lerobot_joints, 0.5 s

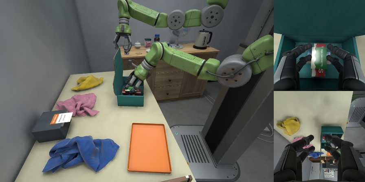R joints 15 7 64 38 153 140 -59, 577 -219 935, 7 42 -90, -100 2 -7, 28, tips 18 -22 147, 18 22 147, -18 22 147, -18 -21 147. L joints -38 -9 31 76 1 -82 153, 530 -37 790, 60 -1 -80, -2 -100 0, 41, tips 18 29 147, 18 -29 147, -18 -30 147, -18 29 147. Torso joints 704. Base. Camera 473 572 1179, 2 -82 -57, -100 -2 0
{"right_j1.pos": 14.9, "right_j2.pos": 7.3, "right_j3.pos": 63.6, "right_j4.pos": 37.6, "right_j5.pos": 153.0, "right_j6.pos": 139.6, "right_j7.pos": -59.4, "right_grip.pos": 22, "right_thumb_x.pos": 18.4, "right_thumb_y.pos": -22.0, "right_thumb_z.pos": 146.7, "right_index_x.pos": 18.4, "right_index_y.pos": 22.0, "right_index_z.pos": 146.8, "right_middle_x.pos": -18.4, "right_middle_y.pos": 22.0, "right_middle_z.pos": 146.8, "right_ring_x.pos": -18.4, "right_ring_y.pos": -21.4, "right_ring_z.pos": 146.9, "left_j1.pos": -38.0, "left_j2.pos": -9.4, "left_j3.pos": 31.4, "left_j4.pos": 76.5, "left_j5.pos": 0.5, "left_j6.pos": -81.7, "left_j7.pos": 152.9, "left_grip.pos": 33, "left_thumb_x.pos": 18.4, "left_thumb_y.pos": 28.5, "left_thumb_z.pos": 146.8, "left_index_x.pos": 18.4, "left_index_y.pos": -28.5, "left_index_z.pos": 146.8, "left_middle_x.pos": -18.4, "left_middle_y.pos": -29.7, "left_middle_z.pos": 146.8, "left_ring_x.pos": -18.4, "left_ring_y.pos": 29.1, "left_ring_z.pos": 146.5, "t1.pos": 703.8, "forward.pos": 0.0, "left.pos": 0.0, "turn_left.pos": 0.0}

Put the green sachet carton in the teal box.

{"right_j1.pos": 14.9, "right_j2.pos": 7.5, "right_j3.pos": 63.4, "right_j4.pos": 37.5, "right_j5.pos": 153.0, "right_j6.pos": 139.6, "right_j7.pos": -59.4, "right_grip.pos": 22, "right_thumb_x.pos": 18.4, "right_thumb_y.pos": -21.8, "right_thumb_z.pos": 147.4, "right_index_x.pos": 18.4, "right_index_y.pos": 22.2, "right_index_z.pos": 147.0, "right_middle_x.pos": -18.4, "right_middle_y.pos": 22.2, "right_middle_z.pos": 147.0, "right_ring_x.pos": -18.4, "right_ring_y.pos": -21.8, "right_ring_z.pos": 147.0, "left_j1.pos": -37.8, "left_j2.pos": -9.3, "left_j3.pos": 30.8, "left_j4.pos": 76.0, "left_j5.pos": 0.1, "left_j6.pos": -80.2, "left_j7.pos": 152.6, "left_grip.pos": 39, "left_thumb_x.pos": 18.4, "left_thumb_y.pos": 34.0, "left_thumb_z.pos": 146.8, "left_index_x.pos": 18.4, "left_index_y.pos": -34.0, "left_index_z.pos": 146.8, "left_middle_x.pos": -18.4, "left_middle_y.pos": -26.5, "left_middle_z.pos": 145.8, "left_ring_x.pos": -18.4, "left_ring_y.pos": 26.6, "left_ring_z.pos": 145.4, "t1.pos": 703.8, "forward.pos": 0.0, "left.pos": 0.0, "turn_left.pos": 0.0}
